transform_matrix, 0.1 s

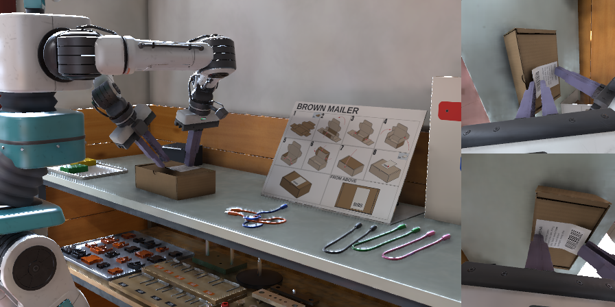R 530 -7 85, 5 34 -94, -100 5 -3, 0. L 425 -11 101, 66 -4 -75, 75 -3 66, 12. Base. Camera -577 -1350 393, 68 72 -16, 72 -69 0
right matrix: -0.038 -0.998 0.045 0.530 -0.939 0.051 0.339 -0.007 -0.341 -0.029 -0.940 0.085; gripper: 0.000
left matrix: 0.048 0.750 0.660 0.425 0.999 -0.027 -0.041 -0.011 -0.013 0.661 -0.750 0.101; gripper: 0.012
base: 0.000 0.000 0.000

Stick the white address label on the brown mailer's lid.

right matrix: -0.039 -0.998 0.042 0.530 -0.940 0.051 0.338 -0.007 -0.339 -0.026 -0.940 0.079
left matrix: 0.135 0.814 0.565 0.400 0.981 -0.032 -0.189 -0.014 -0.136 0.580 -0.803 0.092
